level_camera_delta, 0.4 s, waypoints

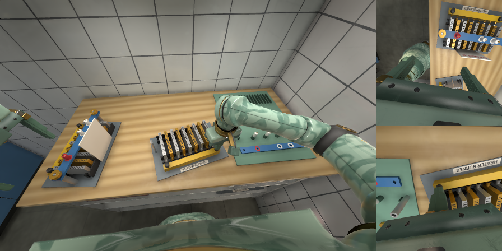R 118 451 242, 0 100 1, -94 0 -33, 0. L -363 268 116, 0 100 1, 8 -1 100, 110. Base. Camera 517, 0 79 61, 100 0 0

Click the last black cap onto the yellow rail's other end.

R500500499499500500500 L500500502 B500500500
